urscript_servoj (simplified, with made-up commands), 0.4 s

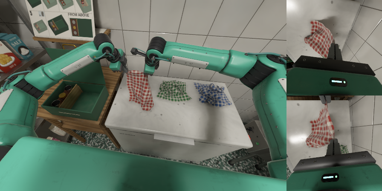R joints 90 16 -89 95 -110 73 -11, 628 72 242, 37 24 -90, 92 1 38, 2. L joints 67 47 -60 110 -111 82 143, 625 194 243, 37 -25 -90, 92 -1 38, 2. Torso joints 720. Base. Head 9 52. Camera 129 13 654, 61 9 -79, 15 -99 0
right: servoj([1.5622, 0.2770, -1.5592, 1.6654, -1.9221, 1.2676, -0.1902])
right: rq_move(251)
left: servoj([1.1738, 0.8245, -1.0525, 1.9210, -1.9364, 1.4388, 2.4910])
left: rq_move(251)
set_torso([0.720])
set_base([0.000, 0.000, 0.0000])
set_head([0.1502, 0.9012])

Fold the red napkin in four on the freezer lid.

right: servoj([1.5265, 0.2680, -1.5666, 1.5603, -1.9118, 1.2191, -0.2795])
right: rq_move(247)
left: servoj([1.1635, 0.7650, -1.0699, 1.8027, -1.9549, 1.4074, 2.4328])
left: rq_move(247)
set_base([0.000, 0.000, -0.0002])
